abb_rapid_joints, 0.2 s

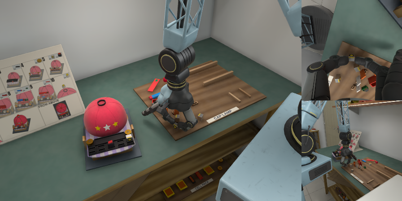R joints -1 31 1 141 -2 8 -1, 461 12 30, 0 0 -100, 100 8 0, 15, tips 0 -20 158, 30 124 157, 0 18 161, -30 124 157. Torso joints 553. Camera 77 481 656, 56 -52 -64, -71 -70 -6
MoveAbsJ [-0.7,31.1,1.0,141.0,-2.4,7.9,-0.7], vmax, fine, tool0;
g_MoveTo 15.0;
Set_thumb [0.0,-20.2,158.2];
Set_index [30.3,124.4,157.3];
Set_middle [0.0,18.1,160.8];
Set_ring [-30.3,124.4,157.0];
Set_torso [552.8];

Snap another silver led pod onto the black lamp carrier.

g_MoveTo 8.3;
Set_thumb [0.0,-19.1,157.3];
Set_index [30.3,123.9,158.0];
Set_middle [0.0,13.8,158.9];
Set_ring [-30.3,124.8,157.6];
